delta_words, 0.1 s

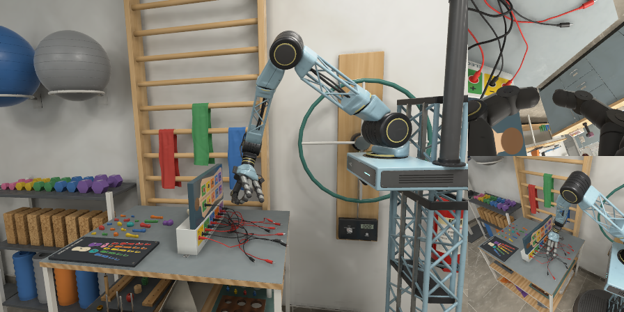R 8 389 1222, -25 83 -50, 49 -33 -80, 16, tips 0 -20 158, 30 125 157, 0 18 160, -30 125 157. Camera 1394, -1 15 99, 100 4 0

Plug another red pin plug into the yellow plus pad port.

R right 25 down 2 near 24 tipaway 2 ccw 19 open 1t500500500i500500500m500500500r500500500
